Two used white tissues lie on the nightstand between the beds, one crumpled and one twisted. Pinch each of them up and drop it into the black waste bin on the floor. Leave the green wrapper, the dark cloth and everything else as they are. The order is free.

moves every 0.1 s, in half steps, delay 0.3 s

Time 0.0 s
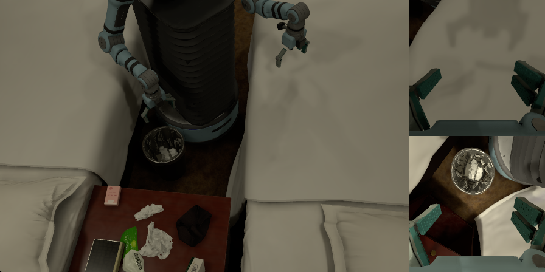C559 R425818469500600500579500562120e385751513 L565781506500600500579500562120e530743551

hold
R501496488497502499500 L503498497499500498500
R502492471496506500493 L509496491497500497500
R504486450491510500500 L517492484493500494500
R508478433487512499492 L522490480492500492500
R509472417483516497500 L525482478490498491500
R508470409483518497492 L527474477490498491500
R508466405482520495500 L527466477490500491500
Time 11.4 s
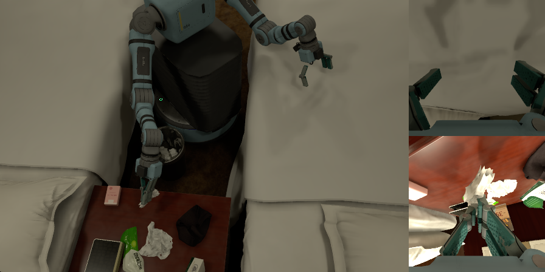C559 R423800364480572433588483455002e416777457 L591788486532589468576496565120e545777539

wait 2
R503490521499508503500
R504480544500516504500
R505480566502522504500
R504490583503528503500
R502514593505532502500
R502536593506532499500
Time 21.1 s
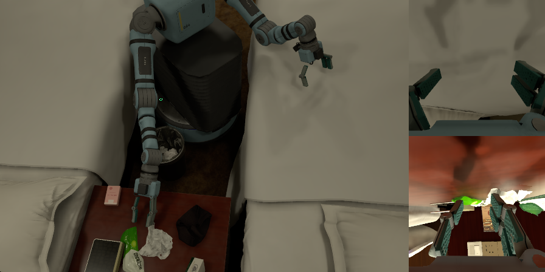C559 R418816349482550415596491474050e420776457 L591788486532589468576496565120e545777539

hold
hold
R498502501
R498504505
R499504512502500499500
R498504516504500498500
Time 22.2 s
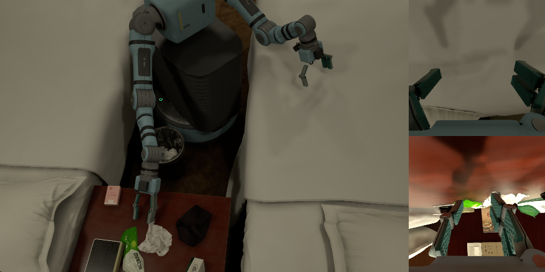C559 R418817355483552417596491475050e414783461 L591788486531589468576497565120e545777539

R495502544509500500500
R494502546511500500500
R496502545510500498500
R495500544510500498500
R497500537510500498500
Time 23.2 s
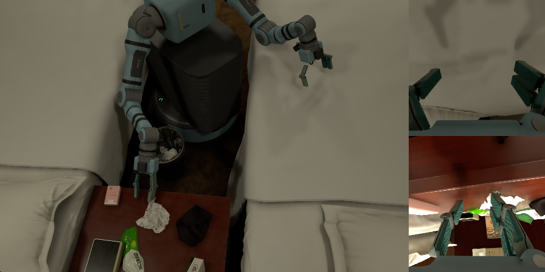C559 R417817375485563424596492474050e398791471 L591788486531589468576496565120e545777539

R500496500
R502482495503498501500
R506466489506496499507
R515458480512490497500
R526458469517482495514
R532466468518478492500
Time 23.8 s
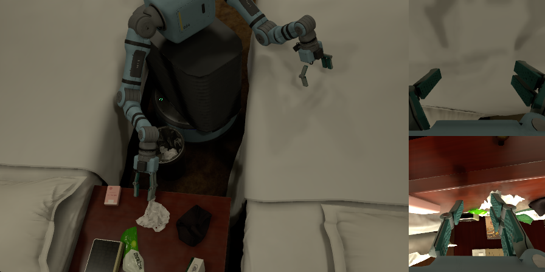C559 R417815375485564425597493475050e398790470 L591788486532589468576496565120e545777539

R534472472516476491508
R534476478509476491500
R532478484507480490500
R524484489503486492500
R515490494502490495500
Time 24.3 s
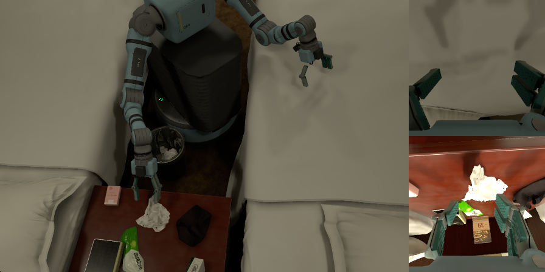C559 R424806367500575434599490490072e405780460 L591788486532589468576496565120e545777539

R507494497
hold
hold
hold
R496520486497510499500
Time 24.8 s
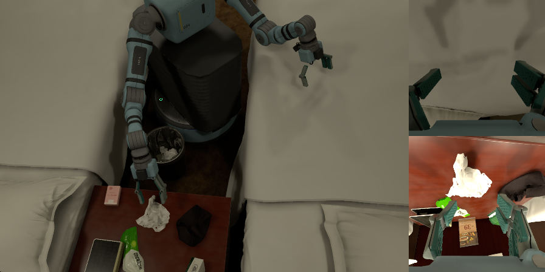C559 R429802364513577438599485501072e408774456 L591788486532589468576496565120e545777539

R494540472495518498500
R494550472495520498500
R496554480496518500500
R497542488494512501500
R498530496496508502500
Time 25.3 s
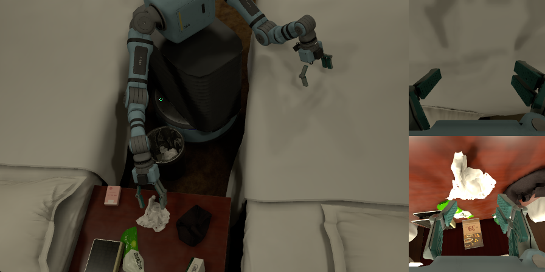C559 R428808360508576436598484494072e411774456 L591788486532589468576496565120e545777539

R500516500498506501500
R502508499
hold
hold
R498500501
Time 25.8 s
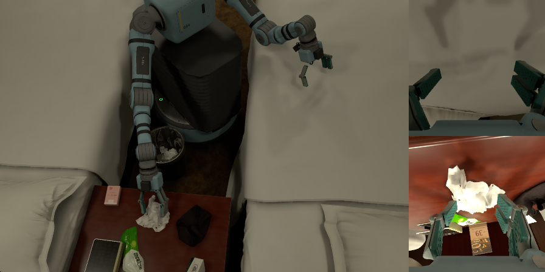C559 R428817358503574433597483485072e416775456 L591788486532589468576496565120e545777539

R498500501500500500460
R500500500500500500460
R500500500500500500460
R500500500500500500460
R498498501500500500490
R498500501500500500490
R500500500500500500490
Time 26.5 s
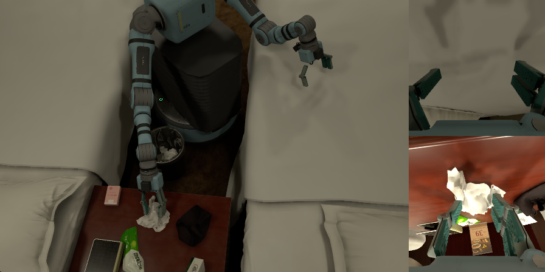C559 R428817358502574433597483485046e416775456 L591788486532589468576496565120e545777539

R500500500500500500490
R500500500500500500490
hold
R500500500500500500491
R500500500500500500493
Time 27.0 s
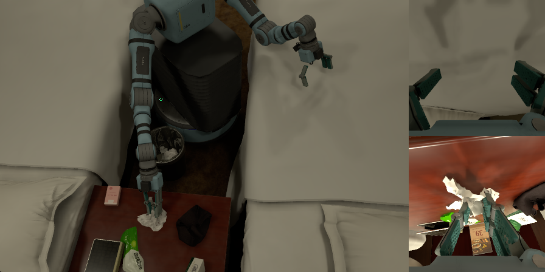C559 R428817358502574433597483485022e416775456 L591788486532589468576496565120e545777539

hold
R500500500500500500495
hold
hold
R501498502
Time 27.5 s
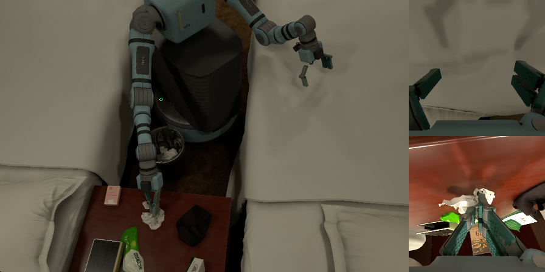C559 R428817358503574433597483485002e416775456 L591788486532589468576496565120e545777539

R499488503501498502500
R496472506503496501500
R498450514506492499500
R499436522508488499500
R498438525509486500500
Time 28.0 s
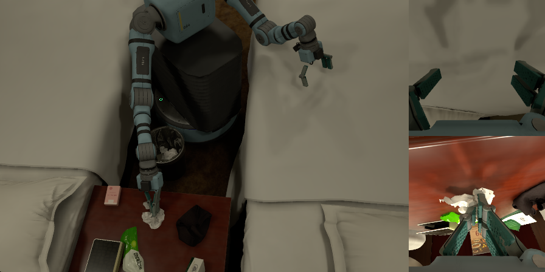C559 R428816358502574433598484485002e416775456 L591788486532589468576496565120e545777539

R500450524507486501500
R502470514504490500500
hold
R501498502
hold
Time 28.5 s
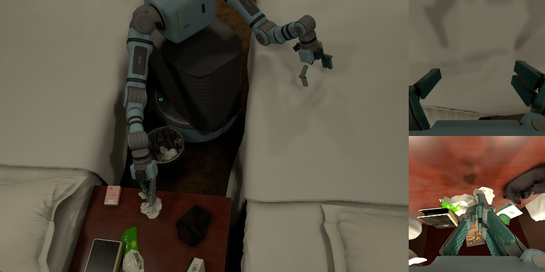C559 R427801364508578438599485494002e409773456 L591788486532589468576496565120e545777539

hold
R500500500
hold
hold
R499488518505502496500
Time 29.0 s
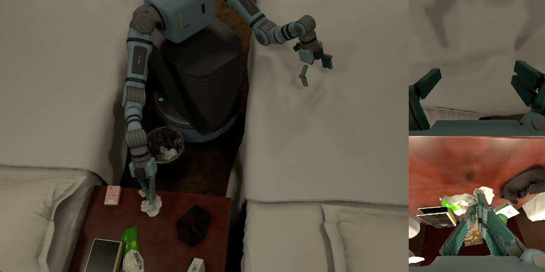C559 R427800365510579439599485496002e409773456 L591788486532589468576496565120e545777539

R498478540508506492500
R496480565513508490500
R495488583518510487500
R494508595524512489500
R494528599526514490500
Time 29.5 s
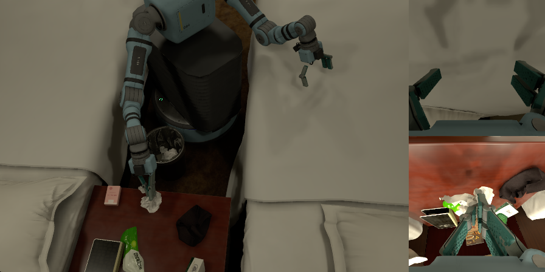C559 R427798369510579440598482493002e405774457 L591788486531589468576496565120e545777539

R492544595527516492500
R491556594528518494500
R491564587528518494500
R491568583526516495500
R490570581526516495500
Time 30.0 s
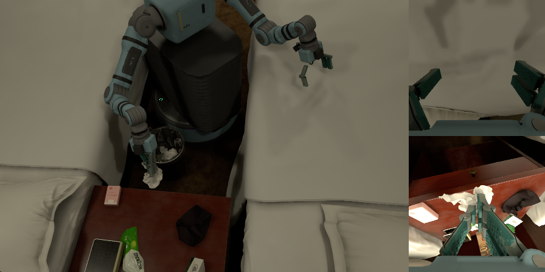C559 R426803396510588454594476475002e385778467 L591788486531589468576497565120e545777539

R488574582526518495500
R488572582526518495500
R486570583524516496500
R485570583524516496500
R485566583524518496500
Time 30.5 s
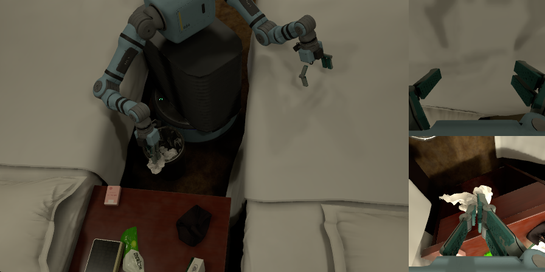C559 R424820417508595471588479457002e376779474 L591788486531589468576497565120e545777539

R483564584523518497500
R481562585523516497500
R481558590523518497500
R481556590523518497500
R483548584521516497500
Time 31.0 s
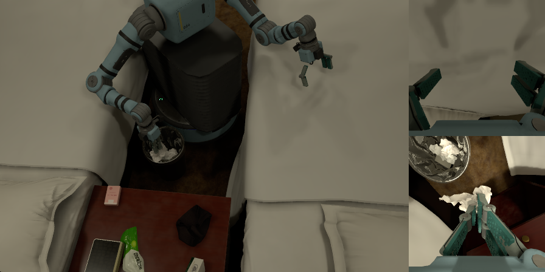C559 R420839439508599489578486439002e368779483 L591788486531589468576497565120e545777539

R482540578519516498500
R485532566516514497500
R490524551512512497500
R493516538508510499500
R494510527505506498500
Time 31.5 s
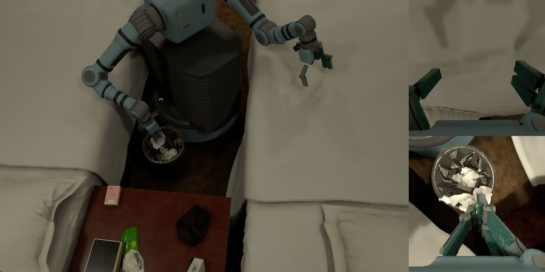C559 R415853462511599505567496426002e362779492 L591788486531589468576497565120e545777539

R497506512504502498500
R500502504
hold
hold
hold
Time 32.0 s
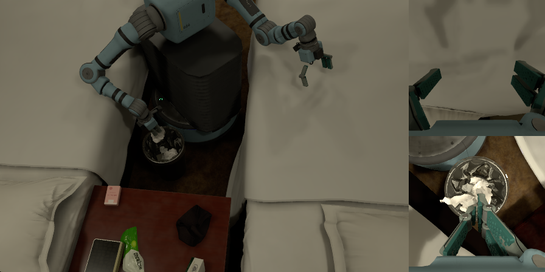C559 R413858471514598510562500422002e359778496 L591788486532589468576496565120e545777539

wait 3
R500500500500500500540
R500500500500500500540
R500498500500500500540
R500498500500500500540
R500500500500500500540
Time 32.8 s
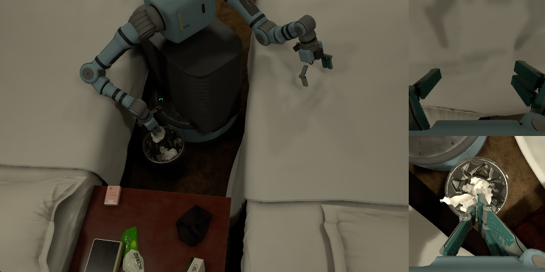C559 R413858471514598511562500422005e359778496 L591788486532589468576496565120e545777539

R500500500500500500524
hold
hold
hold
hold
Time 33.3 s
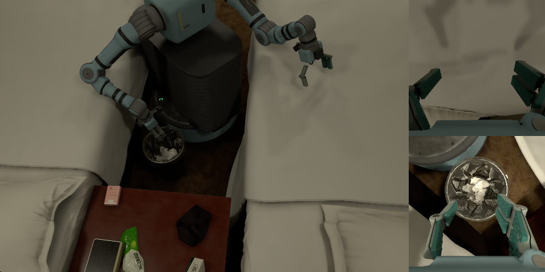C559 R413858471514598511562500422072e359778496 L591788486532589468576496565120e545777539

hold
hold
hold
hold
R500494500 L500494500
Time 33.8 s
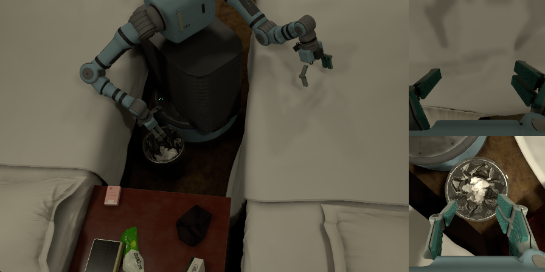C559 R413858471514598511562500422072e359778496 L591788486532589468576496565120e545777539

R500484500e500484500 L500484500e500484500
R498472501e502474504 L500472500e498470501
R498462501e502464504 L500460500e500460500
R500452500e498450495 L500452500e502454499
R500450500e496446491 L500450500e501454497
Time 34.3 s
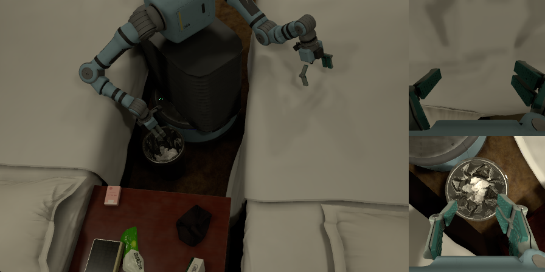C559 R414855471514598511562500422072e359775496 L591786486532589468576496565120e545773539

R500456500e498454496 L500454500e502458499
R500458500e500460500 L501458502e500460500
R500456500e499456498 L501458502e500458500
R500454500e499454498 L500456500e500456500
R500458500e501460502 L500458500e500458500
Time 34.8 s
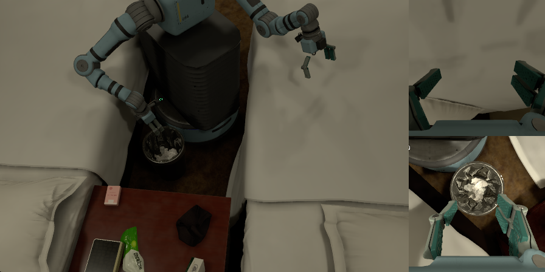C559 R413844471514598511562500422072e359764495 L591774486532589468576496565120e545763538

R500460500e502464504 L498460501e500460500
R500458500e501460502 L500458500e500458500
R500458500e500460500 L500458500e500458500
R500458500e500460500 L500458500e500458500
R500458500e500460500 L500458500e500458500
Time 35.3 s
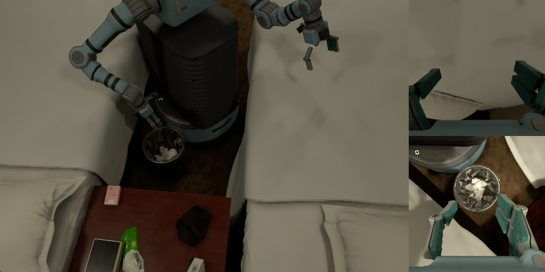C559 R413831471514598511562500422072e359749495 L591761486532589468576496565120e545749539

R500464500e502466505 L500464500e498462501
R500474500e506480513 L500474500e497470503
R498484501e504490509 L500484500
R498496501e501496502
hold
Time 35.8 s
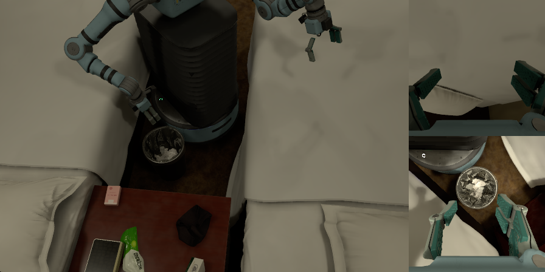C559 R413821471514598511562500422072e359741495 L591751486531589468576496565120e545740539

hold
hold
hold
hold
hold
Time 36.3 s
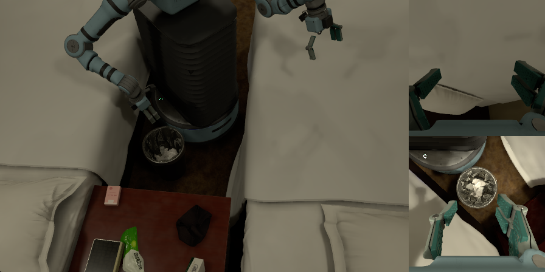C559 R413819471514598511562500422072e359739496 L591749486532589468576496565120e545738539

hold
hold
hold
hold
hold
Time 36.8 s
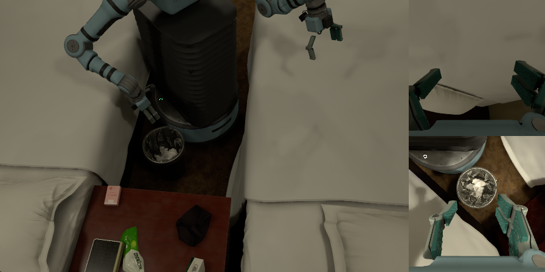C559 R413819471514598511562500422072e359739496 L591749486532589468576496565120e545738539

hold
hold
hold
hold
hold
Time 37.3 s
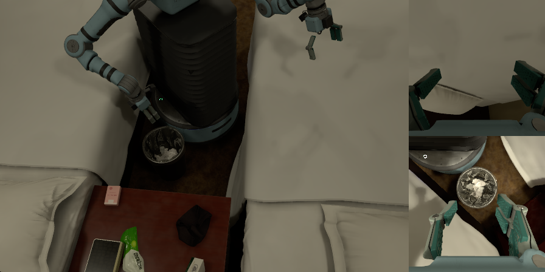C559 R413819471514598511562500422072e359739496 L591749486532589468576496565120e545738539

done
